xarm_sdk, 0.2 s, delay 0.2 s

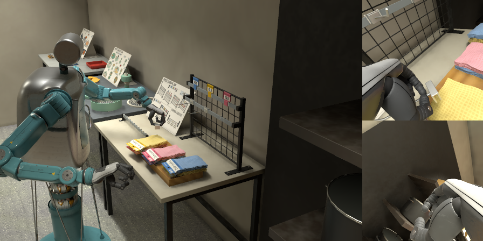R 379 -564 263, 81 -14 -57, 56 -10 82, 6, tips 18 32 107, 18 62 108, 6 43 74. L 511 267 131, -3 -34 -94, -100 0 3, 0, tips 18 -37 106, 19 -51 108, 6 -44 67. Base. Camera 431 -1825 1005, 10 92 -37, 99 -10 0
right.set_servo_cartesian([378.5, -564.3, 262.8, 124.9, -0.1, 80.1])
right.set_gripper_position(50)
right.move_thumb(17.5, 31.9, 106.5)
right.move_index(18.1, 61.7, 107.6)
right.move_middle(6.1, 43.5, 73.9)
left.set_servo_cartesian([510.8, 266.8, 130.7, 178.3, -19.7, -89.6])
left.set_gripper_position(0)
left.move_thumb(17.5, -37.0, 106.3)
left.move_index(19.1, -51.3, 108.1)
left.move_middle(6.5, -43.5, 67.3)
base.move(0.0, 0.0, 0.0)

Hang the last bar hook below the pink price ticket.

right.set_servo_cartesian([378.5, -564.6, 262.7, 124.9, -0.1, 80.1])
right.set_gripper_position(49)
right.move_thumb(17.6, 31.1, 107.0)
right.move_index(18.1, 61.3, 107.5)
right.move_middle(6.3, 43.5, 74.2)
left.set_servo_cartesian([510.8, 266.8, 131.0, 178.2, -19.6, -89.6])
left.move_thumb(17.7, -39.2, 105.2)
left.move_index(19.5, -48.5, 106.1)
left.move_middle(6.4, -44.2, 67.1)
base.move(42.8, -121.1, 4.8)
